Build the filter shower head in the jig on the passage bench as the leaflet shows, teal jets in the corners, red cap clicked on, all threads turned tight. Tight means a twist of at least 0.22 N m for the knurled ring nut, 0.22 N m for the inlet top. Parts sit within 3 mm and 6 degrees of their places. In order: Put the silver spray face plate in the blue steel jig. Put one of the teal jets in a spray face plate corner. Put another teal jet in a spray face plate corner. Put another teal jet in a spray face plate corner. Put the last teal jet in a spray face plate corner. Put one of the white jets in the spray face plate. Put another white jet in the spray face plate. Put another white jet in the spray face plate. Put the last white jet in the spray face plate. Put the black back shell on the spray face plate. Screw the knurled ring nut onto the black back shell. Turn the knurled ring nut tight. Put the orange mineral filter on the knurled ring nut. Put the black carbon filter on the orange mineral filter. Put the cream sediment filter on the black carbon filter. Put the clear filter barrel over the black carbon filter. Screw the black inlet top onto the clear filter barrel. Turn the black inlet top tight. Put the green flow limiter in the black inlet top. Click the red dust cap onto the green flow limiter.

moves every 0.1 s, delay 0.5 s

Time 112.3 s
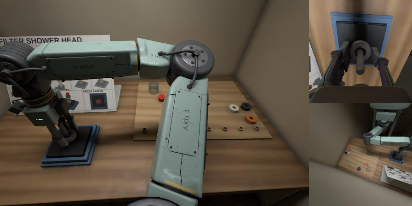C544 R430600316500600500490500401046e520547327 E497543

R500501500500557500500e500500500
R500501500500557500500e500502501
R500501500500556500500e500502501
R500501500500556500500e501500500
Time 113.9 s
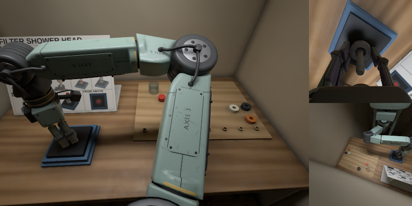C544 R430600316500600500444500583046e520543325 E497543

R500500500500469500500
R501501500500455500500
R500500500500448500500
R500500500500444500500e495524509
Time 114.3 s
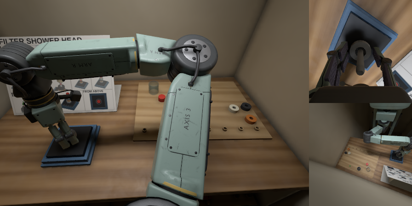C544 R430600316500600500444500583056e520543326 E497543

R500500500500443500500
R500501500500443500500e498508503
R500500500500444500500e499502501
R500500500500445500500e501497499
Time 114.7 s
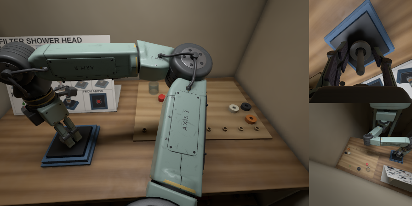C544 R430600316500600500407500536056e519551329 E497543

R500500500500444500500e500500500
R500500500500444500500e501497499
R500500500500443500500e500500500
R500500500500444500500e501497499
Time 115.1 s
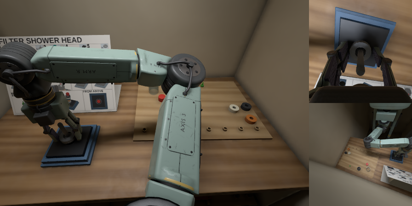C544 R430600316500600500412500453056e518557331 E497543

R500500500500444500500e499501500
R500500500500444500500e500498499
R500500500500443500500
R500500500500444500500e500499500
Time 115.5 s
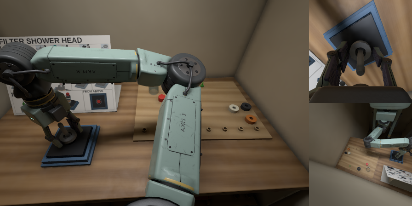C544 R430600316500600500476500403056e518556331 E497543

R500500500500444500500e500500500
R500500500500445500500e501497499
R500500500500443500500e499503501
R500500500500443500500e500497499
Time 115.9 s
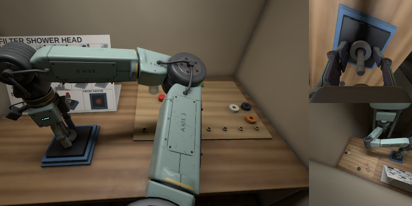C544 R430600316500600500556500417056e518557331 E497543

R500500500500443500500e499500500
R500500500500449500500e500497499
R500500500500456500500e500497499
R500500500500471500500
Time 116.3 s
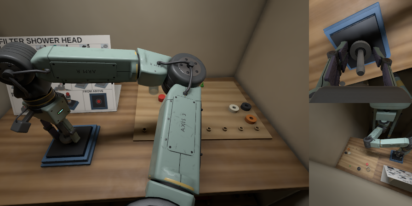C544 R430600316500600500599500487056e518557331 E497543

R500500500
R500500500500498500500
hold
R500500500500500500481
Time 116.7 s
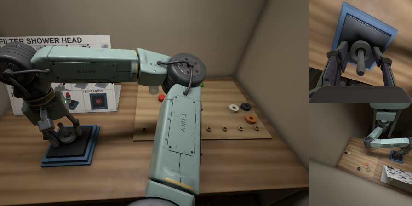C544 R430600316500600500580500560056e518556330 E497543

hold
hold
hold
hold
hold
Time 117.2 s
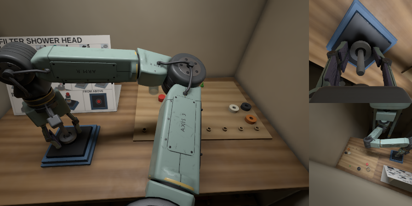C544 R430600316500600500574500568056e518556331 E497543

R500500500500501500500
R500500500500514500500
R500500500500532500500
R500500500500545500500
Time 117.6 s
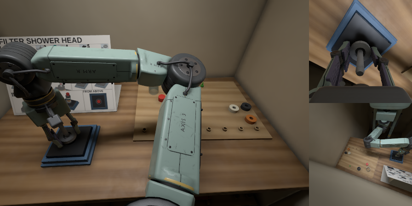C544 R430600316500600500574500568046e518556331 E497543

R500500500500552500500
R500500500500555500500e502483493
R500500500500555500500e501491496
R500500500500557500500e499501500
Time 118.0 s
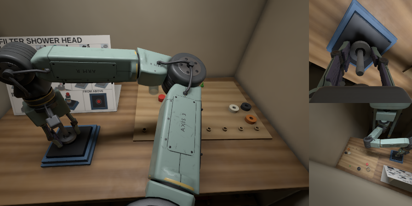C544 R430600316500600500583500555046e518554330 E497543

R500500500500558500500e499500500
R500500500500557500500e499502501
R500500500500556500500e500498499
R500500500500556500500e499501500
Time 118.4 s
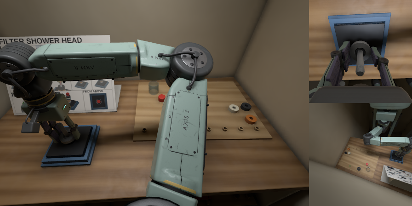C544 R430600316500600500598500482046e520547327 E497543

R500500500500557500500e499502501
R500500500500556500500e499501501
R500500500500557500500e500499500
R500500500500557500500e500500500
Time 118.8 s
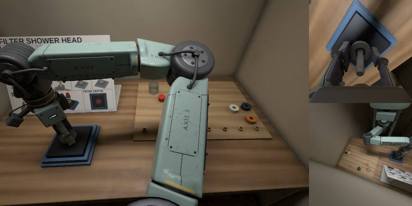C544 R430600316500600500551500414046e520547327 E497543

R500500500500556500500e499503501
R500500500500557500500e500500500
R500500500500557500500e500499500
R500500500500557500500e501497499
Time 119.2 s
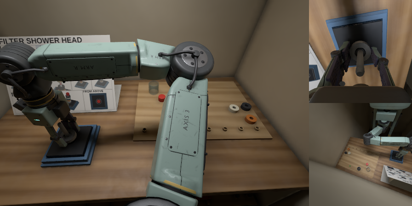C544 R430601316500600500470500405046e520548327 E497543

R500500500500556500500e500502501
R500500500500557500500e501498499
R500500500500557500500e501501500
R501500500500552500500e501498499
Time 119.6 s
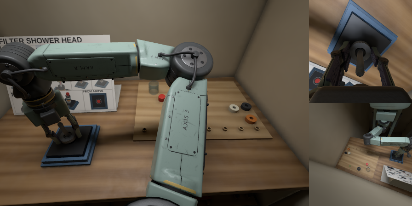C544 R430600316500600500409500459046e519548327 E497543

R500500500500545500500
R500500500500528500500
R500500500500511500500
hold
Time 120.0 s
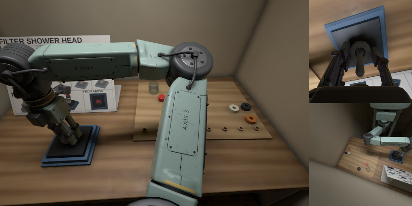C544 R430601316500600500409500542046e519548327 E497543

hold
R500500500500500500510
hold
hold
